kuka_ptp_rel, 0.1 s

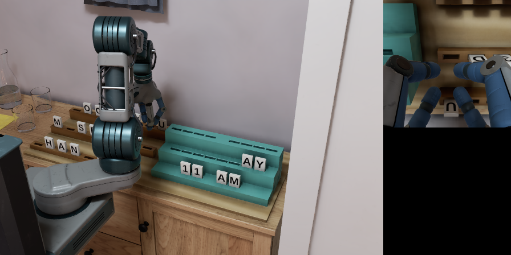R joints 47 -65 8 117 1 54 -28, 491 -21 151, 2 -1 -100, 70 71 1, 33, tips 0 -26 157, 25 0 157, 0 26 157, -26 0 157. Torso joints 583. Base. Camera -654 -722 917, 78 36 -51, 42 -91 -1

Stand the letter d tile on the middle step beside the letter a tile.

PTP_REL {A1 -1.72, A2 -0.08, A3 1.03, A4 -0.52, A5 -0.18, A6 -0.17, A7 1.96}
GRIP(32.9)
